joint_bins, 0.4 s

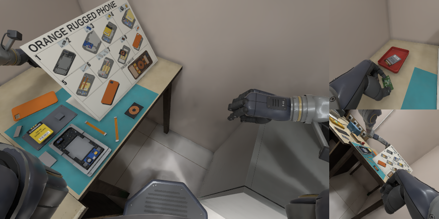R joints 92 69 -81 119 124 -67 -64, 349 -171 107, 23 39 -89, 11 90 43, 0, tips 21 44 80, 17 48 124, 6 43 74, -10 40 66, -22 39 60. L joints 74 72 -62 58 80 -63 9, 564 551 57, 21 -39 -90, -89 -46 0, 16, tips 15 -24 124, 15 -67 125, 6 -44 67, -10 -41 59, -22 -40 54. Torso joints 439. Base. Head 6 56. Camera 103 8 488, 55 6 -83, 11 -99 0

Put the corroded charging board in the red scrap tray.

128 128 128 128 128 128 128 0 128 128 128 128 128 128 128 128 128 128 128 128 128 128 128 95 136 130 94 116 148 151 2 128 128 128 127 127 129 128 128 128 128 128 129 128 128 128 128 128 128 128 128 128
